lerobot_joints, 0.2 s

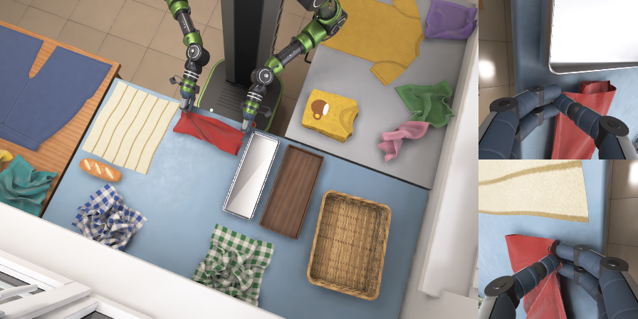R joints -42 -34 122 -66 -44 -107, 379 -113 26, 53 0 -85, -85 0 -53, 0, tips 0 -6 143, 12 6 145, -12 6 145. L joints -29 -38 124 -62 -32 -112, 376 155 26, 53 0 -85, 85 0 53, 0, tips 0 4 143, 12 -5 145, -12 -5 145. Torso joints 585. Base. Camera 784 273 1268, -22 -7 -97, -36 93 1
{"right_j1.pos": -42.0, "right_j2.pos": -34.0, "right_j3.pos": 122.4, "right_j4.pos": -65.8, "right_j5.pos": -44.4, "right_j6.pos": -106.8, "right_grip.pos": 0, "right_thumb_x.pos": 0.0, "right_thumb_y.pos": -6.5, "right_thumb_z.pos": 143.0, "right_index_x.pos": 11.5, "right_index_y.pos": 6.2, "right_index_z.pos": 144.6, "right_middle_x.pos": -11.5, "right_middle_y.pos": 5.8, "right_middle_z.pos": 144.9, "left_j1.pos": -29.4, "left_j2.pos": -38.5, "left_j3.pos": 124.3, "left_j4.pos": -62.0, "left_j5.pos": -31.9, "left_j6.pos": -112.2, "left_grip.pos": 0, "left_thumb_x.pos": 0.0, "left_thumb_y.pos": 3.8, "left_thumb_z.pos": 142.8, "left_index_x.pos": 11.5, "left_index_y.pos": -5.5, "left_index_z.pos": 145.1, "left_middle_x.pos": -11.5, "left_middle_y.pos": -4.8, "left_middle_z.pos": 144.9, "t1.pos": 585.3, "forward.pos": 0.0, "left.pos": 0.0, "turn_left.pos": 0.0}

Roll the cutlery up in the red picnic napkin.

{"right_j1.pos": -42.2, "right_j2.pos": -33.9, "right_j3.pos": 121.7, "right_j4.pos": -66.4, "right_j5.pos": -44.5, "right_j6.pos": -106.0, "right_grip.pos": 0, "right_thumb_x.pos": 0.0, "right_thumb_y.pos": 0.5, "right_thumb_z.pos": 140.0, "right_index_x.pos": 11.5, "right_index_y.pos": 0.2, "right_index_z.pos": 142.6, "right_middle_x.pos": -11.5, "right_middle_y.pos": -0.2, "right_middle_z.pos": 142.9, "left_j1.pos": -29.4, "left_j2.pos": -38.2, "left_j3.pos": 123.6, "left_j4.pos": -62.5, "left_j5.pos": -31.8, "left_j6.pos": -111.6, "left_grip.pos": 0, "left_thumb_x.pos": 0.0, "left_thumb_y.pos": 6.8, "left_thumb_z.pos": 143.8, "left_index_x.pos": 11.5, "left_index_y.pos": -6.5, "left_index_z.pos": 145.1, "left_middle_x.pos": -11.5, "left_middle_y.pos": -6.8, "left_middle_z.pos": 144.9, "t1.pos": 585.3, "forward.pos": 0.0, "left.pos": 0.0, "turn_left.pos": 0.0}
